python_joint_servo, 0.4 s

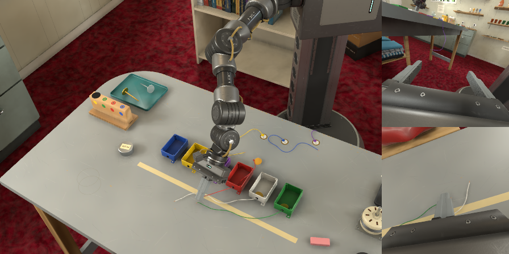R joints 93 43 -123 52 -42 -16 -33, 732 -626 891, 52 -46 -72, -68 -73 -1, 0. L joints 52 38 -99 69 -8 60 -142, 474 138 744, -14 -98 -13, -99 14 -3, 110. Torso joints 698. Camera 1514 -609 2062, -68 -2 -73, 7 99 -8
right.servo_j([1.630, 0.748, -2.148, 0.906, -0.725, -0.283, -0.582])
right.gripper.move(0.000)
left.servo_j([0.904, 0.668, -1.722, 1.207, -0.135, 1.045, -2.487])
left.gripper.move(0.110)
torso.move(0.698)

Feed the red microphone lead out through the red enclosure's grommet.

right.servo_j([1.606, 0.809, -2.134, 0.865, -0.782, -0.433, -0.466])
left.servo_j([0.905, 0.668, -1.722, 1.209, -0.135, 1.043, -2.487])
